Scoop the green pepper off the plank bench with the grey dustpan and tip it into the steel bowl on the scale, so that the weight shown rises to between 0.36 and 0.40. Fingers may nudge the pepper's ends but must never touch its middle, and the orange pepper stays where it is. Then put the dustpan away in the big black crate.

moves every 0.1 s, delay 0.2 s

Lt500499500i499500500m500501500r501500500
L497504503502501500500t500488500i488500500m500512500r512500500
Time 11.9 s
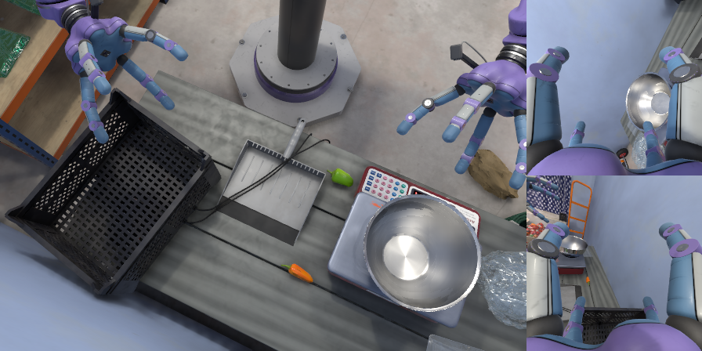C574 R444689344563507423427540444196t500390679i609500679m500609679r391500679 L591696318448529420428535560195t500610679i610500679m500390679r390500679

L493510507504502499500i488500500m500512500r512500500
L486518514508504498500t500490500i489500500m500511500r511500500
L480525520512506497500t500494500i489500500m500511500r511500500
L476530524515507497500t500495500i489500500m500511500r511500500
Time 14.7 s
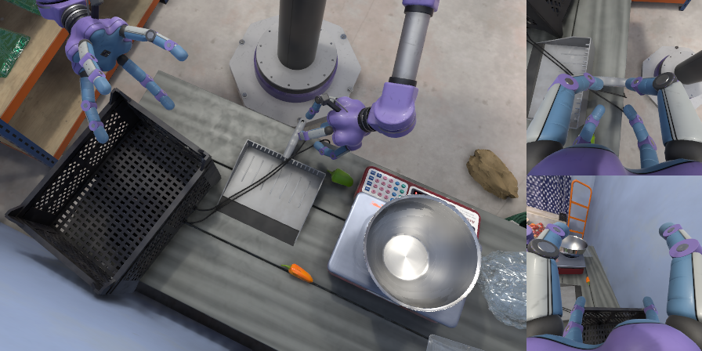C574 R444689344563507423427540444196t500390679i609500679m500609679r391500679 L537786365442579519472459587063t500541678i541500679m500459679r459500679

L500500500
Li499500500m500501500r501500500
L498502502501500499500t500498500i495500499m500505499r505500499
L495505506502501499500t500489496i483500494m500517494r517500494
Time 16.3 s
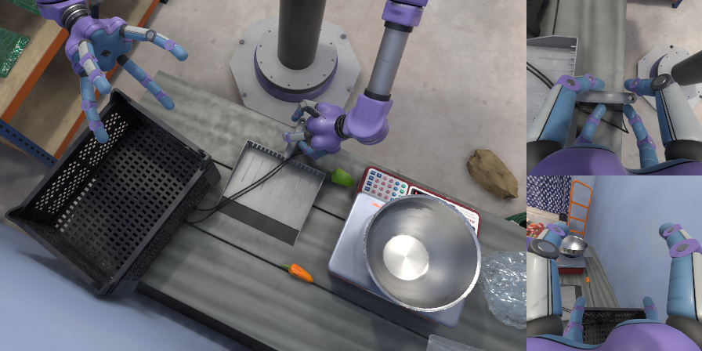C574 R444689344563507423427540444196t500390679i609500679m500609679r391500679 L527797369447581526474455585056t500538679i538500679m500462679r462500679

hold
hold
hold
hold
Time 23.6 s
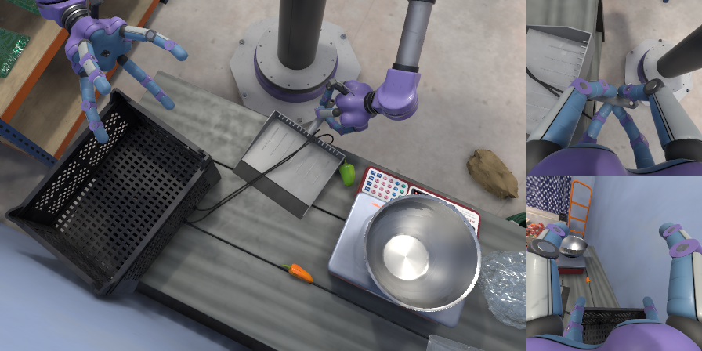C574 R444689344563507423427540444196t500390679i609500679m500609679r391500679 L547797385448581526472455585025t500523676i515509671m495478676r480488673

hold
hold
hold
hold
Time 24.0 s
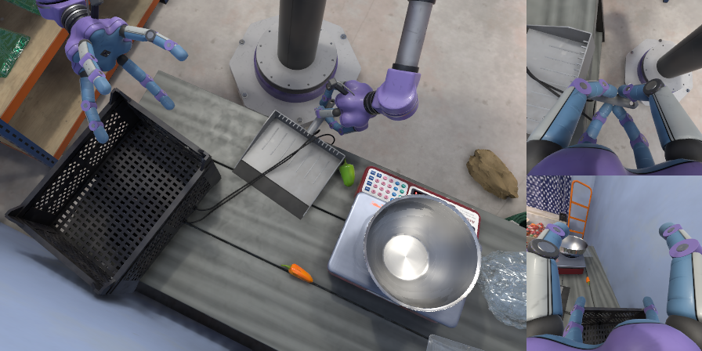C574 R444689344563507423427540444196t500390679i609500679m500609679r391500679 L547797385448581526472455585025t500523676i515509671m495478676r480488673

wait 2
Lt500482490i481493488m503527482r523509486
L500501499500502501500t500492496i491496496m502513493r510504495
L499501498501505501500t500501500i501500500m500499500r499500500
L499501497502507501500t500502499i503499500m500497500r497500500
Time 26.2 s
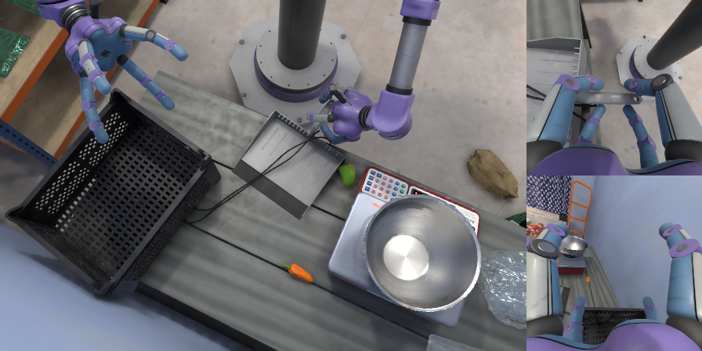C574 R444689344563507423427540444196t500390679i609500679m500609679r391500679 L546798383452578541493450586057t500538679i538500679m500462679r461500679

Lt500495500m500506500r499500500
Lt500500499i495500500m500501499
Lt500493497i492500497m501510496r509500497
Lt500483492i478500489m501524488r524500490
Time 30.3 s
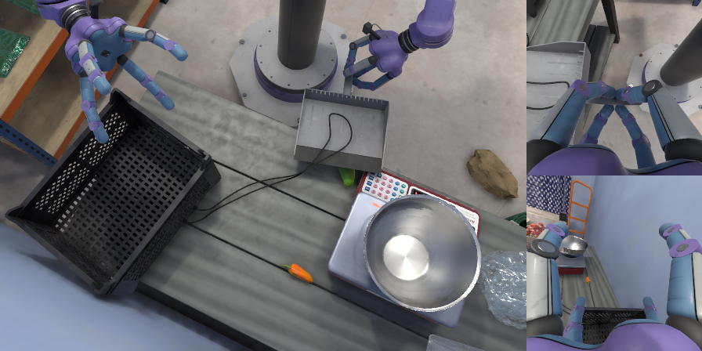C574 R444689344563507423427540444196t500390679i609500679m500609679r391500679 L566793414435576493454469583020t500517673i515506673m491477676r476492675

L501500502498497501500
hold
L500500500498500500500
hold
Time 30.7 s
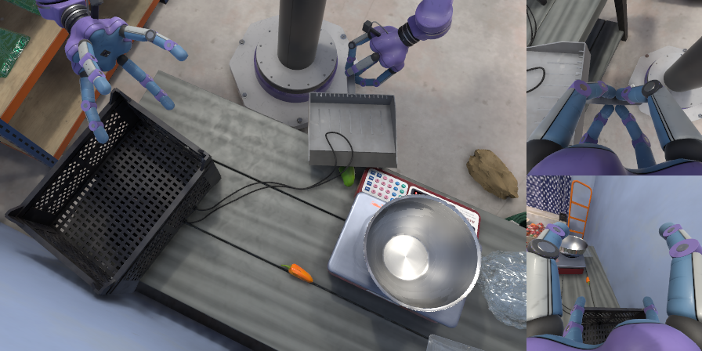C574 R444689344563507423427540444196t500390679i609500679m500609679r391500679 L567794415436576486446469578020t500517673i515506673m491477676r476492675

hold
L500499500
L499499502
L496498506498501500500
L491498512
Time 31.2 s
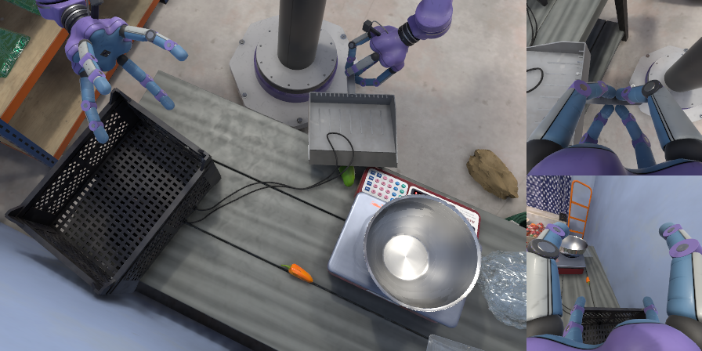C574 R444689344563507423427540444196t500390679i609500679m500609679r391500679 L567794415436576485445469578020t500517673i515506673m491477676r476492675

L486498518498502501500
L484498523499503501500
L485498525499503500500
L488498527500503500500
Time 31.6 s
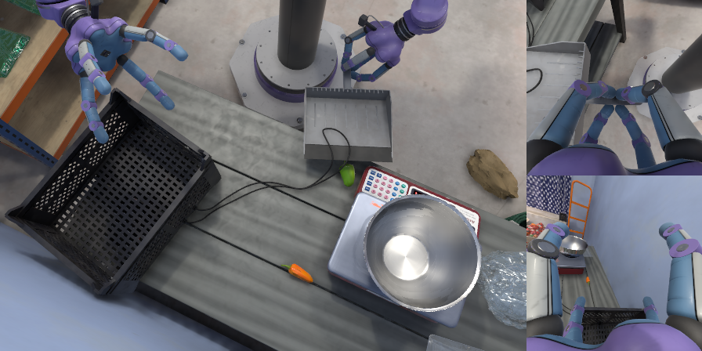C574 R444689344563507423427540444196t500390679i609500679m500609679r391500679 L563794420436575486447470579020t500517673i515506673m491477676r476492675

L495499528501503500500
L501500527503503500500
L506501528504503500500
L510501527504503500500
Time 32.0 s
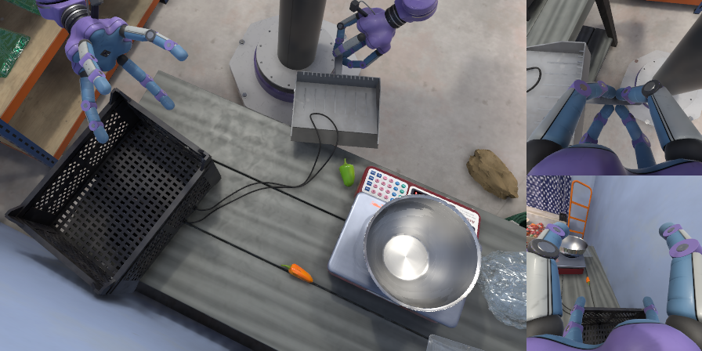C574 R444689344563507423427540444196t500390679i609500679m500609679r391500679 L558793431435576490450469581020t500517673i515506673m491477676r476492675

L514501525505502500500
L518500522505501500500
L521500520505501500500
L523501518505501500500
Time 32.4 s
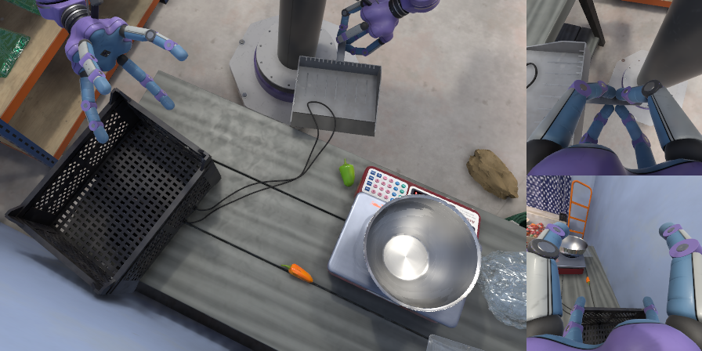C574 R444689344563507423427540444196t500390679i609500679m500609679r391500679 L563794443436577498453462580020t500517673i515506673m491477676r476492675

L522501518506500499500
L520501517505500499500
L515500512503500500500
L510500507501500500500
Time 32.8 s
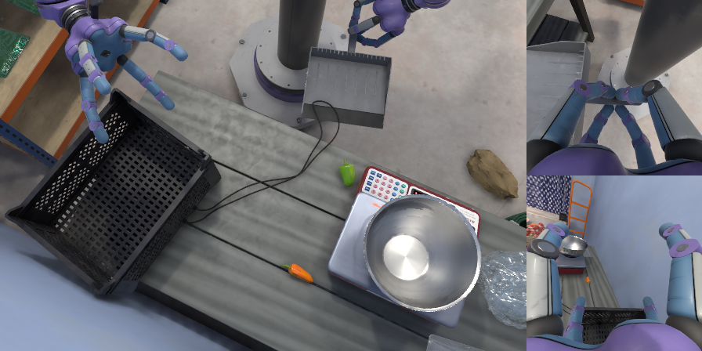C574 R444689344563507423427540444196t500390679i609500679m500609679r391500679 L572794451437577506453455576020t500517673i515506673m491477676r476492675

L505500503500500500500
hold
hold
hold
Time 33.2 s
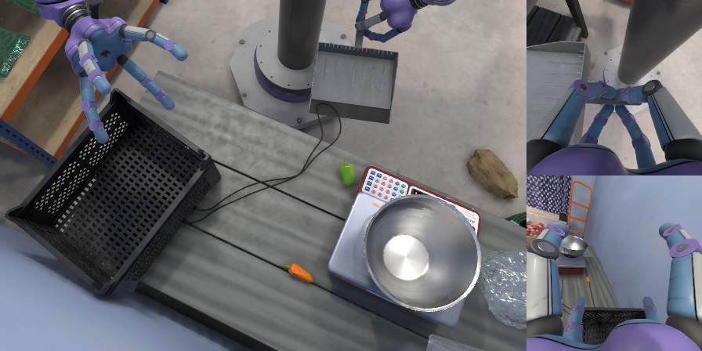C574 R444689344563507423427540444196t500390679i609500679m500609679r391500679 L577795455437577510453452574020t500517673i515506673m491477676r476492675

L500501506
L501503512
L503506519
L503507523
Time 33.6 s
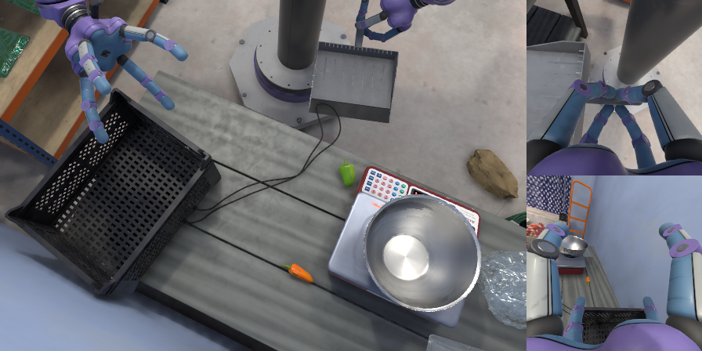C574 R444689344563507423427540444196t500390679i609500679m500609679r391500679 L577795457437577510453452574020t500517673i515506673m491477676r476492675

L503507526
L502506524499499500500
L497502517498496500500
L491496508497494500500
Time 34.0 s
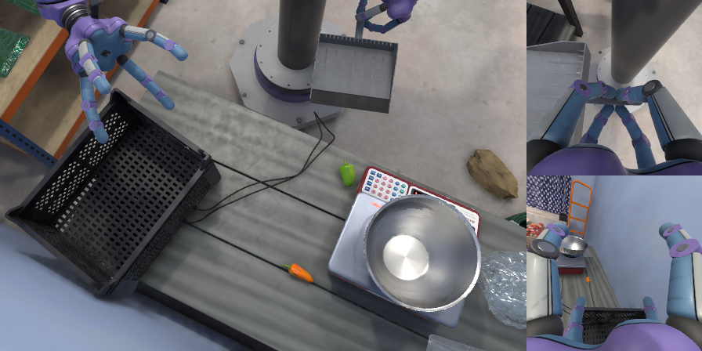C574 R444689344563507423427540444196t500390679i609500679m500609679r391500679 L578798466437577510453452574020t500517673i515506673m491477676r476492675

L486489498496491501500
L482485492495488501500
L478484488495487501500
L476484484496487501500
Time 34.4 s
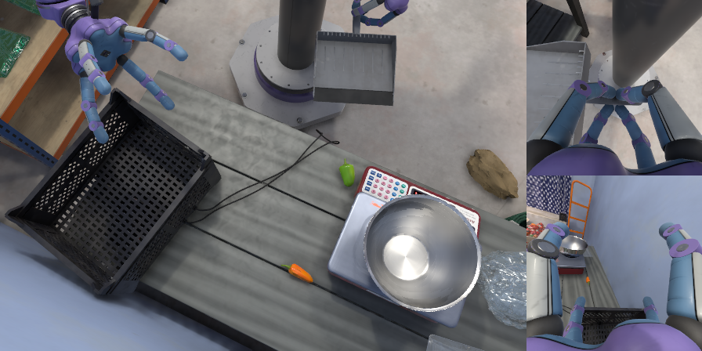C574 R444689344563507423427540444196t500390679i609500679m500609679r391500679 L574796469436577500445454570020t500517673i515506673m491477676r476492675

L474485478499488501500
L472486473500490501500
L471486468501491501500
L471486467502490502500
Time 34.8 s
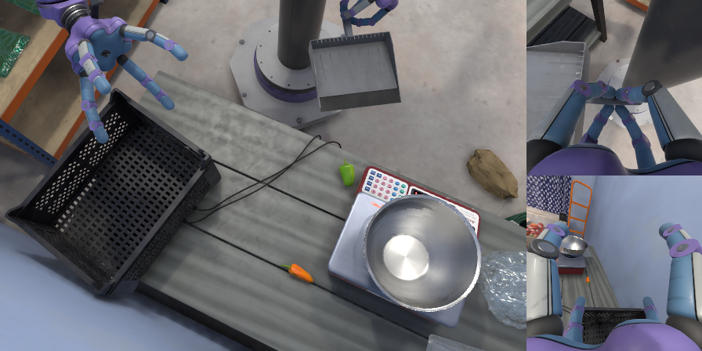C574 R444689344563507423427540444196t500390679i609500679m500609679r391500679 L563790461437576487433455559020t500517673i515506673m491477676r476492675

L470487467502490502500
L470487468502491501500
L470486467502491501500
L472487468503491501500
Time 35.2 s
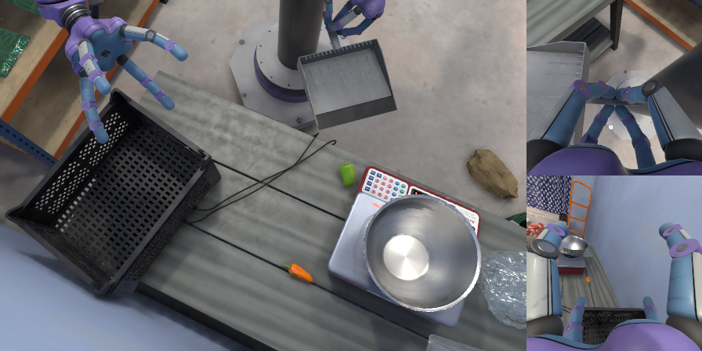C574 R444689344563507423427540444196t500390679i609500679m500609679r391500679 L550784447437576482427451547020t500517673i515506673m491477676r476492675

L477490468503491501500
L482493468502492501500i481494486m510530480
L488496468502493501500
L492498470502494501500
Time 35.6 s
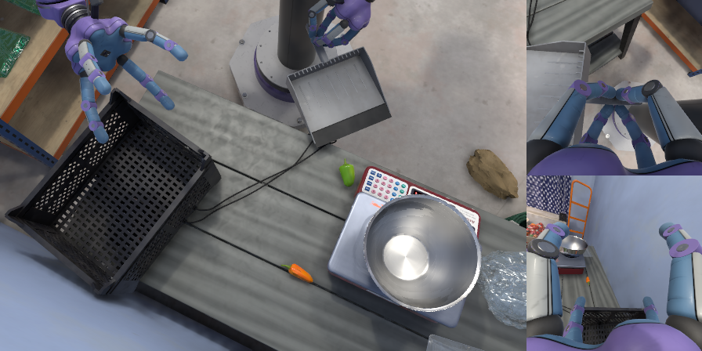C574 R444689344563507423427540444196t500390679i609500679m500609679r391500679 L539780433439576478422447534020t500517673i515506673m491477676r476492675

L494499475502495501500
L496499482501496501500
L498499491
L500499497
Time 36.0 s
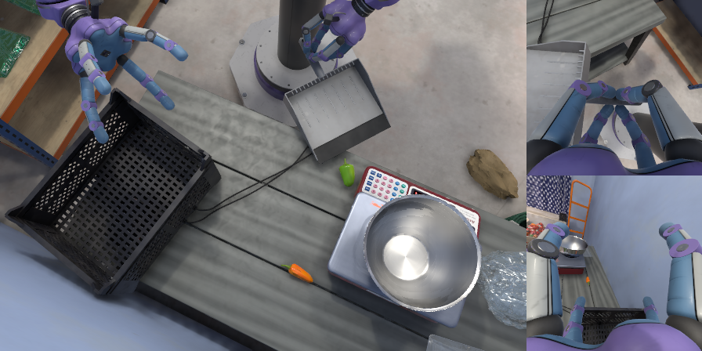C574 R444689344563507423427540444196t500390679i609500679m500609679r391500679 L535779421439576476421444524020t500516673i515506673m491477676r476492675

hold
hold
hold
hold
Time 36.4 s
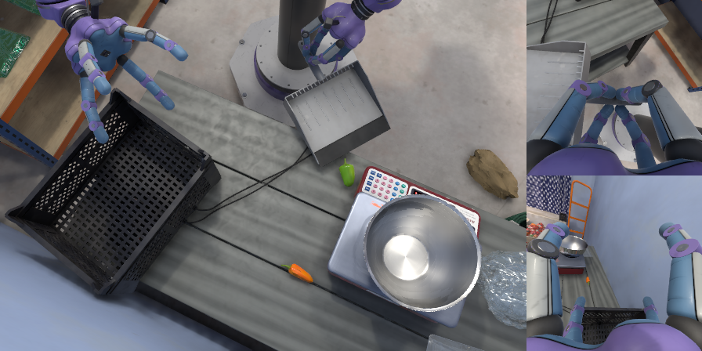C574 R444689344563507423427540444196t500390679i609500679m500609679r391500679 L535779419439575476421444523020t500516673i515506673m491477676r476492675

hold
hold
hold
hold
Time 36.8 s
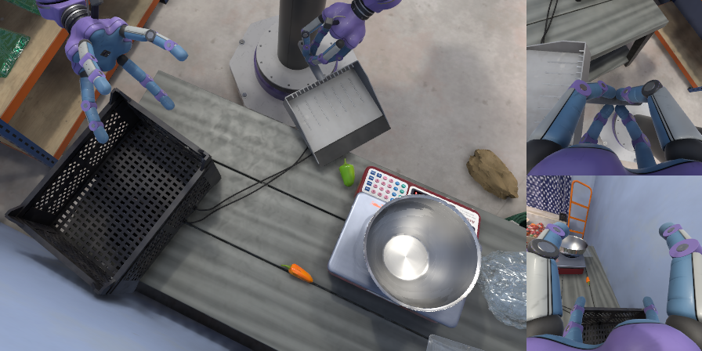C574 R444689344563507423427540444196t500390679i609500679m500609679r391500679 L535779419439575476421444523020t500516673i515506673m491477676r476492675

hold
L500503500499500499500
L499507499499500498500
L499512498498500498500
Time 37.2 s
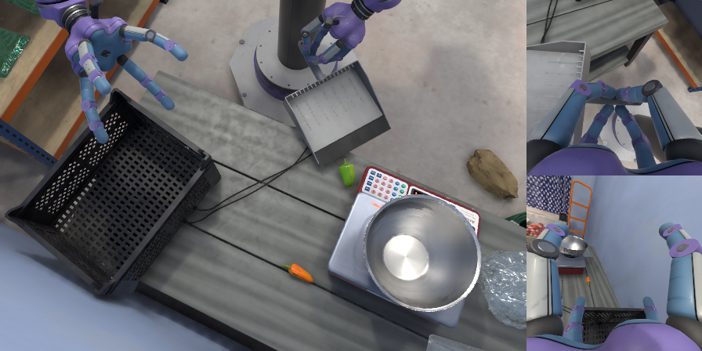C574 R444689344563507423427540444196t500390679i609500679m500609679r391500679 L535779419439575476421444523020t500516673i515506673m491477676r476492675

L500515498497499498500
L500517499497499497500
L500517498497500497500
L500516497497500497500
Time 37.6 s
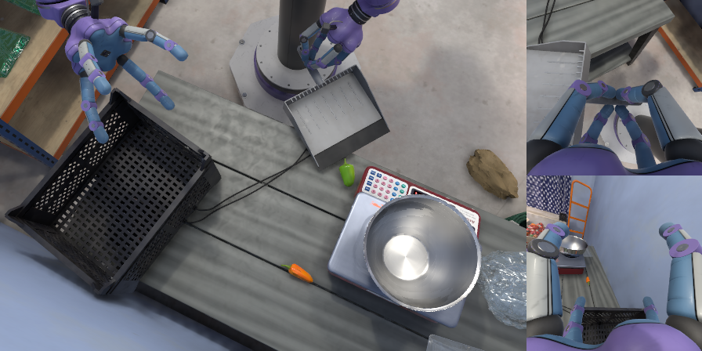C574 R444689344563507423427540444196t500390679i609500679m500609679r391500679 L535784419440576474420445524020t500516673i515506673m491477676r476492675

L501516497497499497500
L501513496
L503509492498499498500
L505505490498498498500
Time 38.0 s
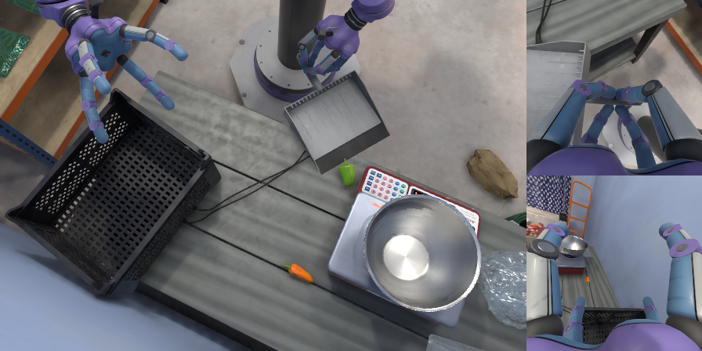C574 R444689344563507423427540444196t500390679i609500679m500609679r391500679 L535792417443577471418449525020t500517673i515506673m491477676r476492675

L506502488t500486493i480493486m509531480r528510483
L507501486499498499500
L508502486499498499500
L508502487499498499500
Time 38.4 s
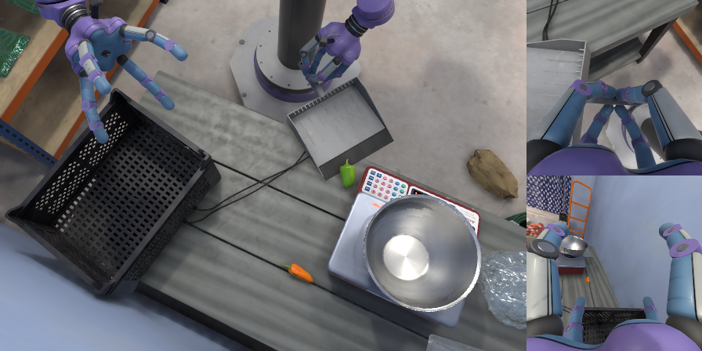C574 R444689344563507423427540444196t500390679i609500679m500609679r391500679 L537794413445577469417450524020t500516673i515506673m492477677r477491675

L508501487499498499500t500485492i479493485m508532479r528510482
L508500488
L509499490499499499500
L510500490
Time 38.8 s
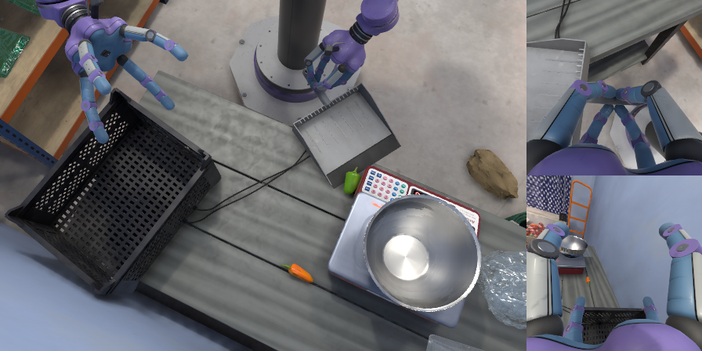C574 R444689344563507423427540444196t500390679i609500679m500609679r391500679 L540795407446577467416450522019t500516673i515506673m492477677r477491676

L510500491500499499500t500485491i478493484m508533479r529511481
L510499491
L510500492500499499500
L508500493i479492485m508532479r529511482
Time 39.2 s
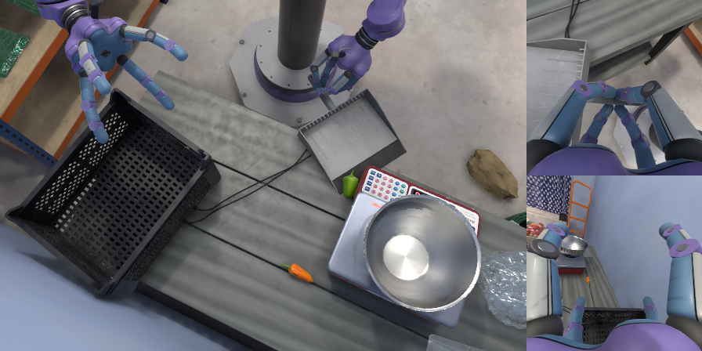C574 R444689344563507423427540444196t500390679i609500679m500609679r391500679 L544795402446577467416451521019t500516673i515506673m492477677r477491676

L506500495
L503500497499499499500
Li478492484m508533478r529511481
hold
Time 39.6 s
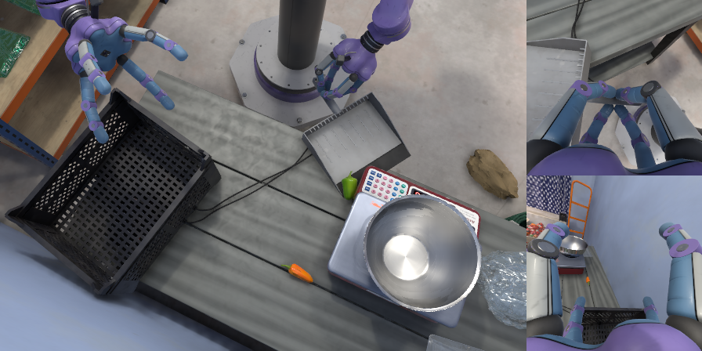C574 R444689344563507423427540444196t500390679i609500679m500609679r391500679 L547795400446578467416450520019t500516673i515506674m492477677r477491676

hold
L498500496499498499500
L495500494499497499500
L491499491499495499500
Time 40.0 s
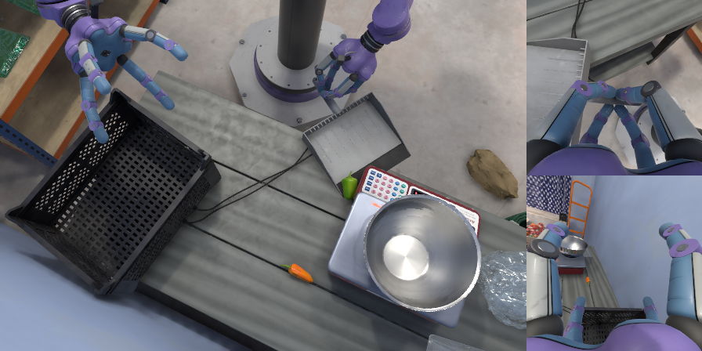C574 R444689344563507423427540444196t500390679i609500679m500609679r391500679 L547795400447578466415450520019t500516673i515507674m492477677r477491676

L488499490499493499500
L486500489499493499500t500484491i478490484m507533478r530512481
L486500489499493499500
L489499491499494499500
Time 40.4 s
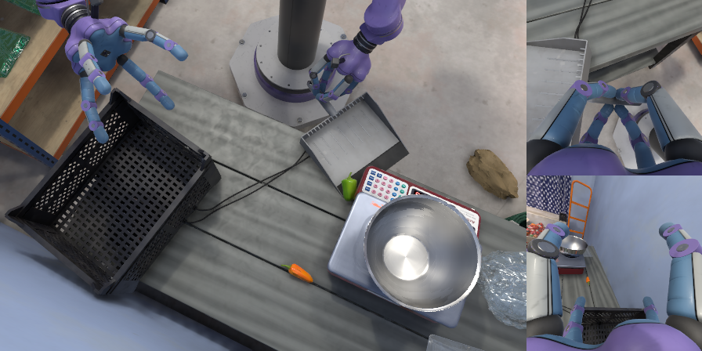C574 R444689344563507423427540444196t500390679i609500679m500609679r391500679 L542795398449578463414450514019t500516673i515507674m492478677r477491676

L492499493499496499500
hold
hold
L500500498499499499500
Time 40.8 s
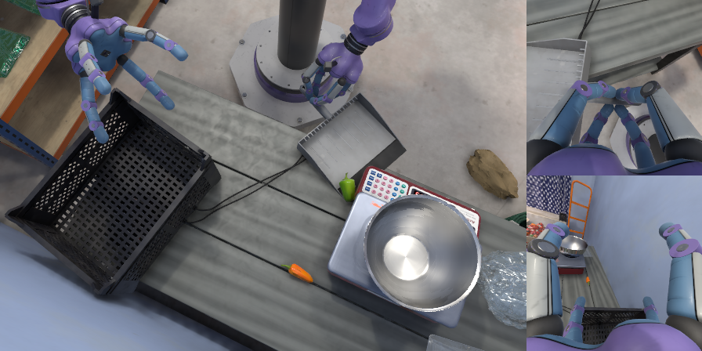C574 R444689344563507423427540444196t500390679i609500679m500609679r391500679 L538795395451578460414450509019t500516674i515506674m492477677r477491676

hold
hold
L502500501499500499500
L505500504i478490483r530513480
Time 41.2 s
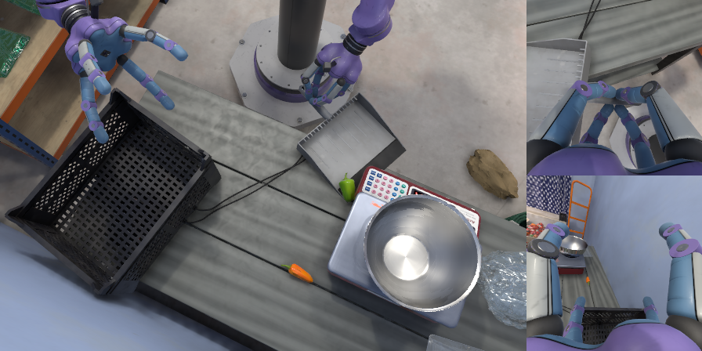C574 R444689344563507423427540444196t500390679i609500679m500609679r391500679 L538795395452578459413451508019t500516674i515506674m492477677r477491676

L508500508499501499500
L510500512499502499500
L510501514499502499500
L510501515499502499500
